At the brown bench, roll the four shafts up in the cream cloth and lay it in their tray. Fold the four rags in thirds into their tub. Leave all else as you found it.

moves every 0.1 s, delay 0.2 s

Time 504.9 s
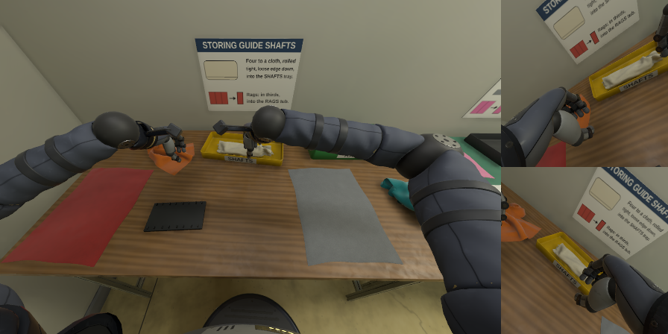C546 R497591359490599512488486598027t515526625i521568626m504567626r487568622l473570609e585556309 L441592353509599514500514401026t515474624i521433625m504433625r488432622l472430609e373566279 E503546

B500500450
L501499500 B500500444
B500500438
R501500500 B500500434
L501500500 B500500430
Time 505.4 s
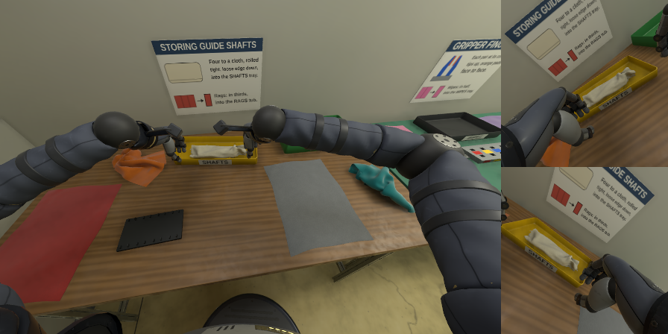C546 R497592359490599512488486598027t515526625i521568626m504567626r487568622l473570609e587556308 L441592354509599514500514401026t515474624i521433625m504433625r488432622l472430609e373566280 E503546

R501499499 L501500500 B500500426
R501499499 L501500500500501500500 B500500422
B500500420
B500500418
B500500416
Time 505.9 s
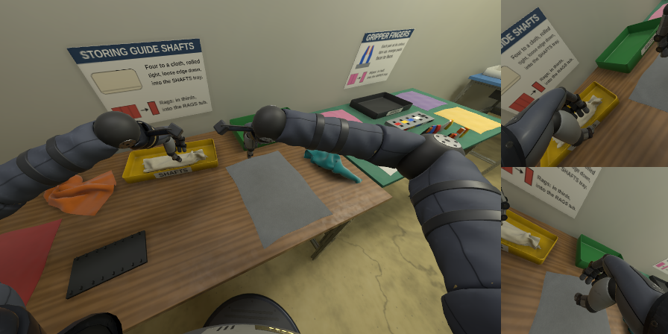C546 R498591358490599512488487598027t515526625i521568626m504567626r487568622l473570609e587556307 L441592354509599513499514401026t515474624i521433625m504433625r488432622l472430609e374566281 E503546

B500500414
B500500413
B500500413
B500500414
B500500415
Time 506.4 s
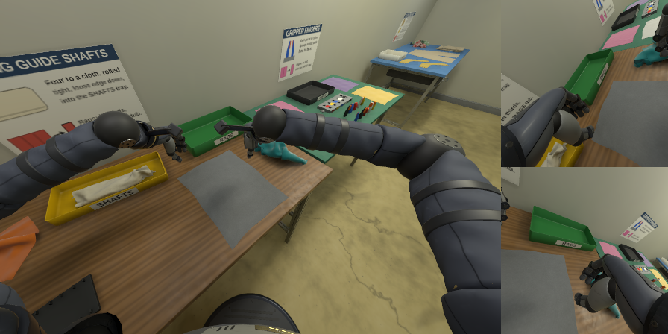C546 R497591358490599512488487598027t515526625i521568626m504567626r487568622l473570609e587556307 L441592354509599513499514401026t515474624i521433625m504433625r488432622l472430609e374566281 E503546

B500500416
B500500418
B500500420
B500500424
B500500427
